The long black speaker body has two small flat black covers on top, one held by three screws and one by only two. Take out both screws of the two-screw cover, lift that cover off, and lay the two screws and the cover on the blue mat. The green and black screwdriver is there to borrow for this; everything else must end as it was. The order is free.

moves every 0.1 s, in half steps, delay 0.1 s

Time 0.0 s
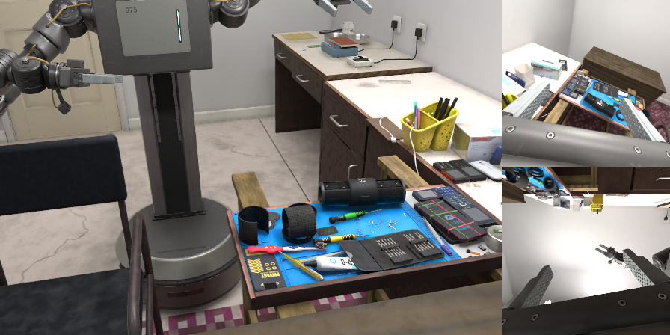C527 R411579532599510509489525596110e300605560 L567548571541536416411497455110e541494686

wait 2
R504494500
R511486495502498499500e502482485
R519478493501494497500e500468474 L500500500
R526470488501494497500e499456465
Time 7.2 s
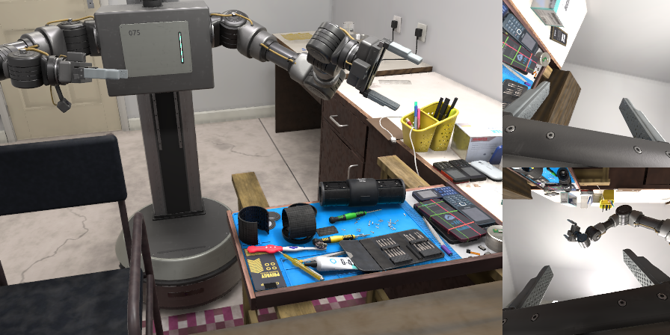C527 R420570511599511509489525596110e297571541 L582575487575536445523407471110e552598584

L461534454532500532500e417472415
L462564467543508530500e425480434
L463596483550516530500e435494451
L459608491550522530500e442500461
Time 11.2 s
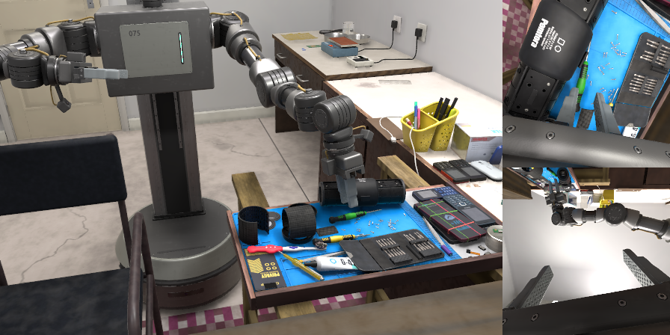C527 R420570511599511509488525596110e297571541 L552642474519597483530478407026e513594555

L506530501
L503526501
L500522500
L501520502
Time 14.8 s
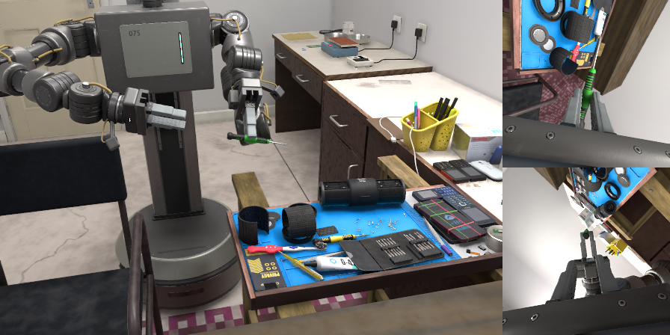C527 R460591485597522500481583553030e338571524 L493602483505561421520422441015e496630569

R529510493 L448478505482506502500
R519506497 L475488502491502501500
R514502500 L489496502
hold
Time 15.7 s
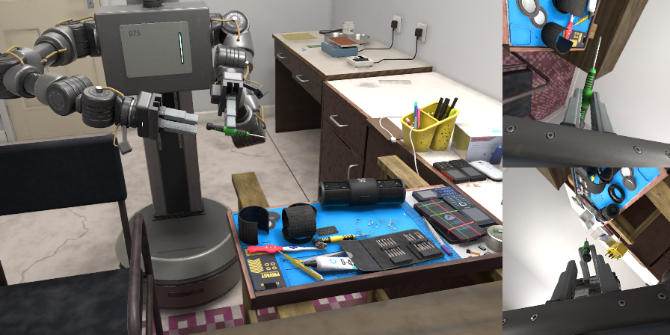C527 R466593484597522499481584551030e346572523 L483598484501552414519416449015e492633571

R546510501
R552512500
R552512500
R540510500
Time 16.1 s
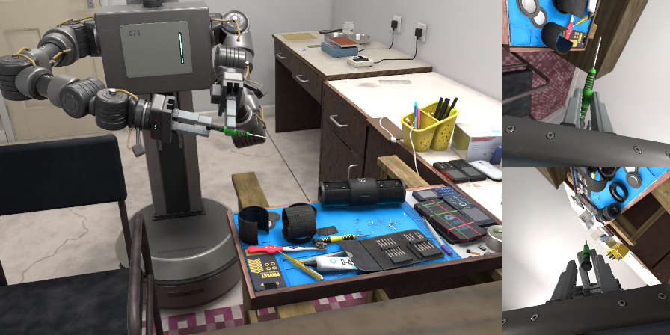C527 R474595484597522500481584551030e354573523 L484598484501552414520416449015e492633571

R527506502 L500500500
R514502500
R504500500
hold
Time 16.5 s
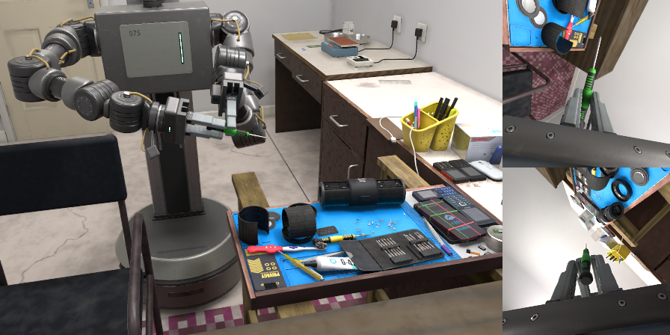C527 R480597484597522500481584551030e360574523 L484598484501552414520416449015e492633571

R500500500500500500470
hold
hold
hold
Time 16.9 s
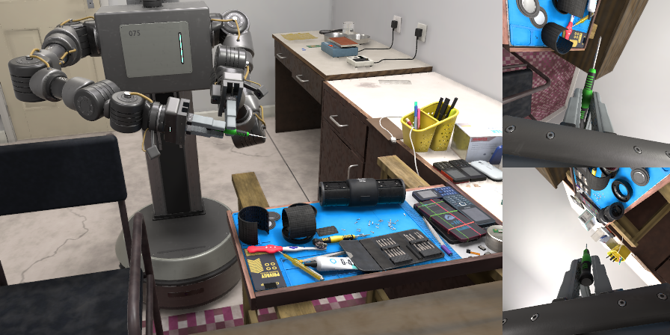C527 R480597484597522500481584551017e360574523 L484598484501552414519416449015e492633571

hold
hold
L500500500498500501520
hold
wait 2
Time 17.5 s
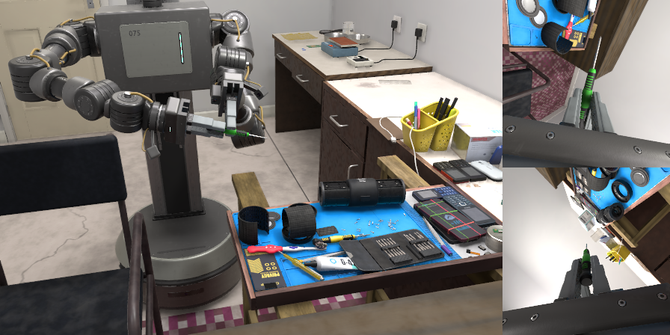C527 R480597484597523499481584550016e360574523 L484598484501551414520416450023e491633572

hold
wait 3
L499496506
L499492513
L505486523
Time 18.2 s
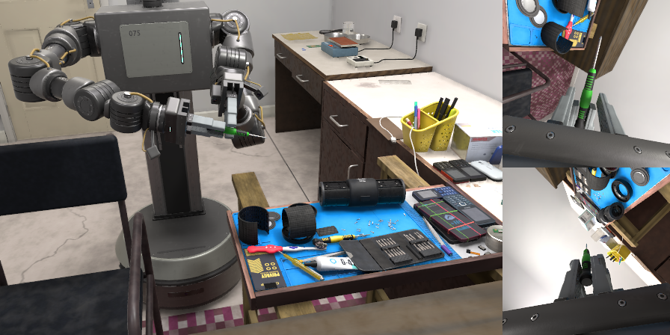C527 R480597484597523500481584551016e360574523 L484598484501551414520416450035e491633572

L514484534503502501500
L534492535506504501540
L560506528508508502540
L582522517511510502540e471504499
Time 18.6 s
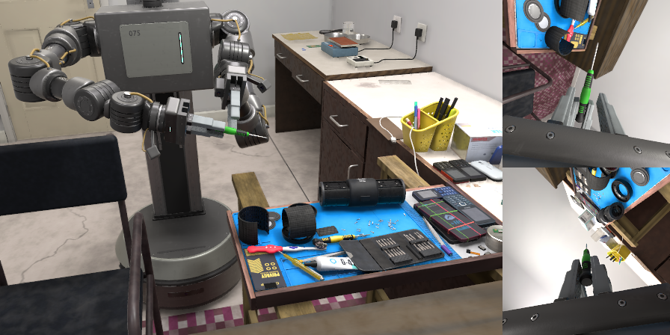C527 R480597484597522500481584551016e360574523 L487595490500552415519416449035e494633572

L598534509512510504539e472494494
L606540506512512504500e484486486
L609542507515512505500e497478481
L610540505515512505500e515472476
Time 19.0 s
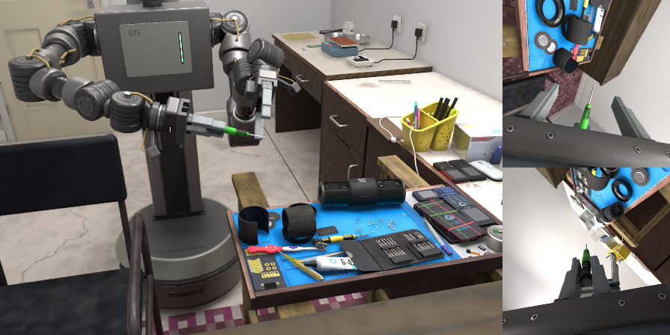C527 R480597484597522500481584551016e360574523 L504601493492558419517421441087e488633571

L612540504514512503500e530466476
L610540505514512503500e543466478
L610540505514510503500e554462480
L610538505515510505500e556458481
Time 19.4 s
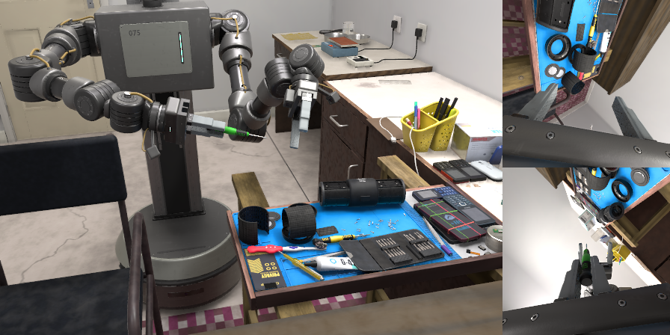C527 R480597484597523499481584551016e360574523 L526609494483565426514427433087e493626566

L610538505514512503500e557454482
L607538508514512503500e560452483
L607538508514512503500e569450489
L604540507512510504500e576450496
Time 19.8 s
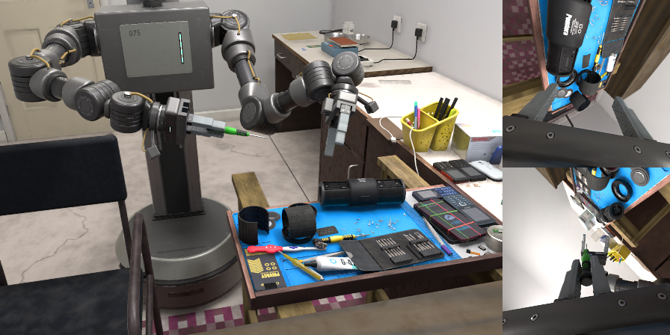C527 R480597484597523499481584551016e360574523 L547617495475571435510435425087e504617562

L599544506512510504500
L580550506514510503500
L554556506514510503500
L528556503511510502500
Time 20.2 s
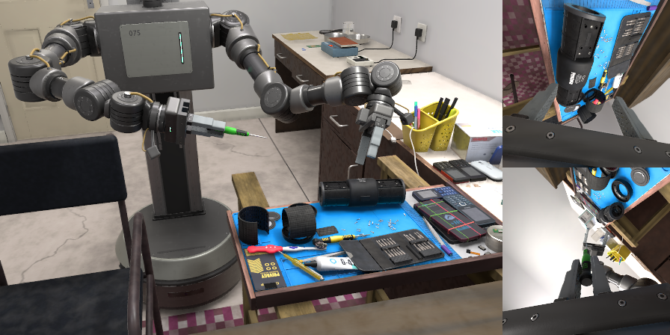C527 R480597484597523499481584551016e360574523 L566626496467576443506442419087e520607563

L511544502508506502500
L503528501504502500500
hold
hold
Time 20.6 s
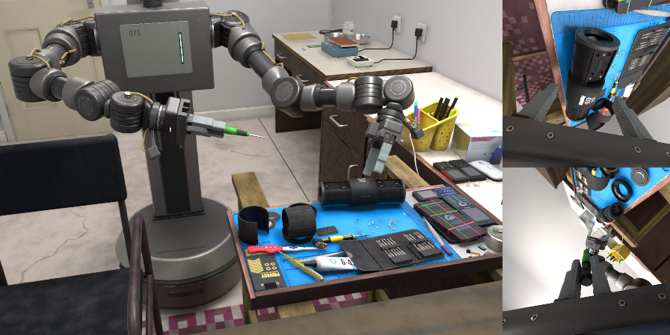C527 R480597484597523500481584551016e360574523 L570635497463578450502447415087e525605565

hold
L496504498500500500492
L494512494
L490522488
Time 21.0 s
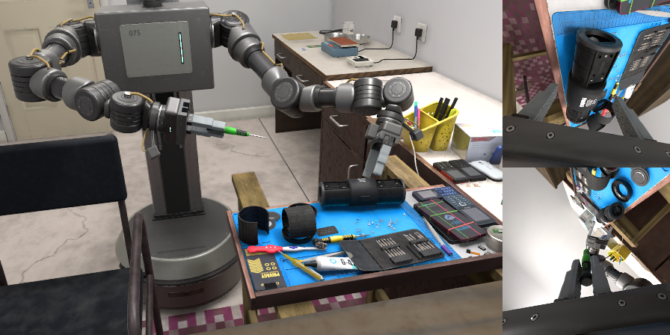C527 R480597484597523500481584551016e360574523 L569636497463578450502447415085e525606565

L485530481
L482534479
L483534480
L486528483
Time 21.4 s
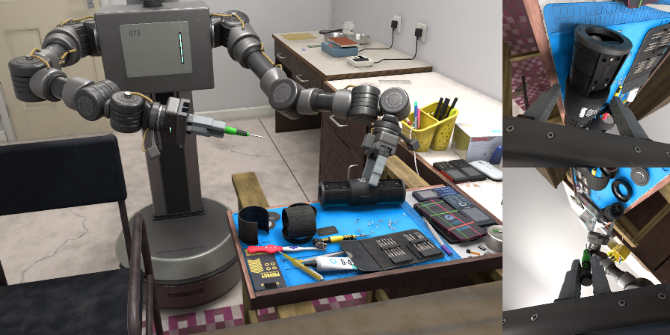C527 R480597484597523500481584551016e360574523 L566642493463578450502447415079e524606565

L491520487
L494512490
L495508496
hold
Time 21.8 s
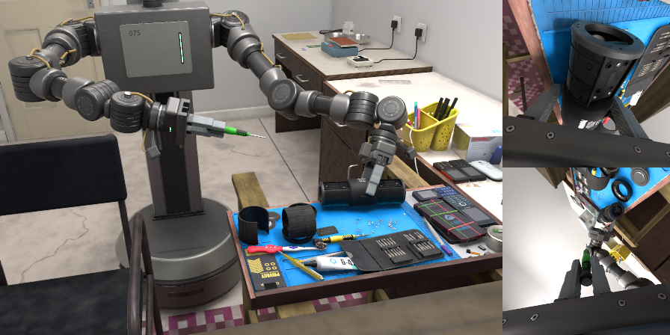C527 R480597484597523500481584551016e360574523 L565645490463578450502447415079e523607565

L497502499500500500472
hold
hold
hold
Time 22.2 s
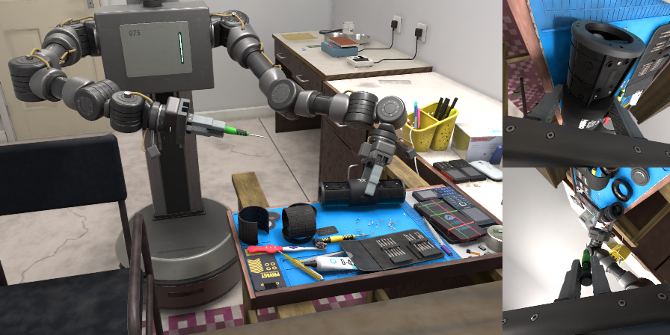C527 R480597484597522500481584551016e360574523 L565645490464579450502447415069e523607564

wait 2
R500496500 L500500500
R500484500e497482499 L500488500e501486502
R500466500e497466499 L500470500e501470502
R498448501e497452499 L500448500e500454500
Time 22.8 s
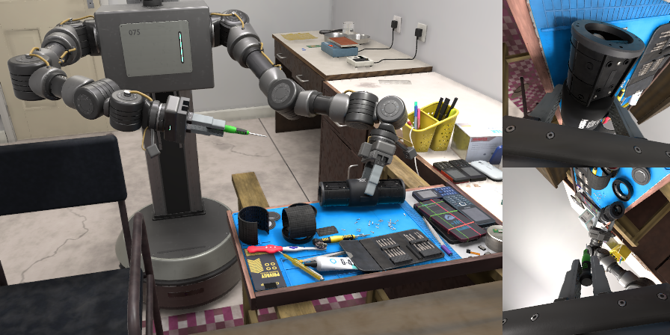C527 R480595484597523499481584551016e360574523 L565644490463579450502447415069e523606564

R498442504e497448499 L499438503e499450498
R498446501e498450501 L499440503e499452498
R500454500e500454500 L498448501e500454500
R500456500e500456500 L500452500e500454500
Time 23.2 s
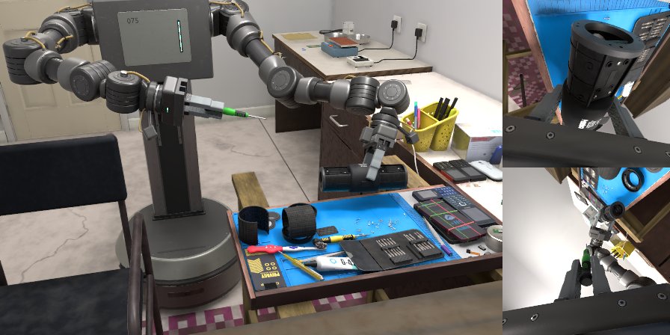C527 R480584484597523499481584551016e360564523 L565634490464579450502447415069e523597564

R498456501e498456501 L500454500e501454502
R498456501e498456501 L499454503e501454502
R498464501e500460500 L499460503e501454502
R499478503e500476500 L498476501e503470501
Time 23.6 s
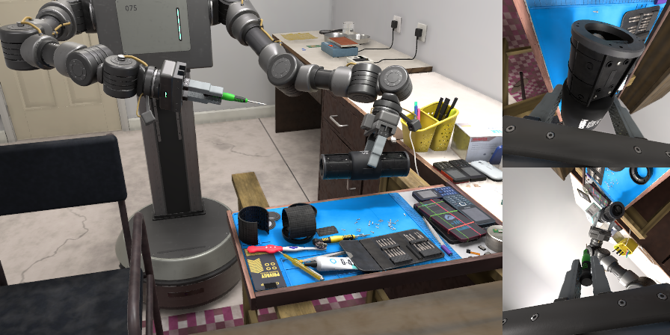C527 R480576484597522500481584551016e360555523 L565625490464579450502447415069e523588565

Re498494501
R500500500
hold
hold
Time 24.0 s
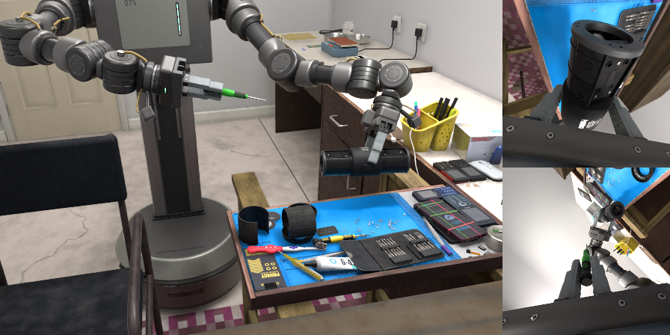C527 R480575484597523500481584551016e360552523 L565624490464579450502447415069e523585565

hold
hold
hold
hold
R489496509498504504500 L494496502e494496494
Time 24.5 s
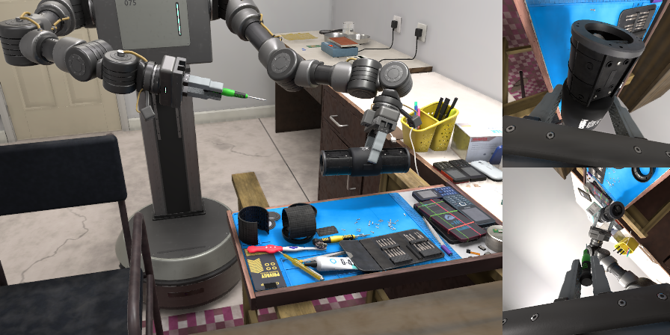C527 R480574484597523500481584551016e360552523 L565623490464579450502447415069e523585565

R477494520498506508500 L486494504497502499500
R457492532499510517500 L473488506495502496500
R441490545501514523500 L462486508494502494500
R430488554499518529500 L450486511494502494500
